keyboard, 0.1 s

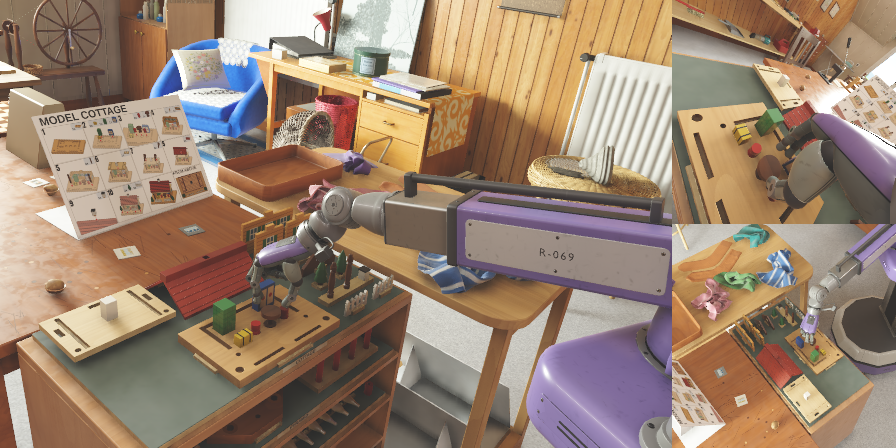R -58 605 914, -3 100 -3, -98 -2 18, 37, tips 15 21 122, 24 73 123, 6 73 123, -9 31 78, -18 32 70. Base. Camera 692, 5 43 90, 99 -10 0

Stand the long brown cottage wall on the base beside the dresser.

> a2 r10 w18 e1 x18 thumb 0 3 0 index 0 -1 0 middle 0 -1 0
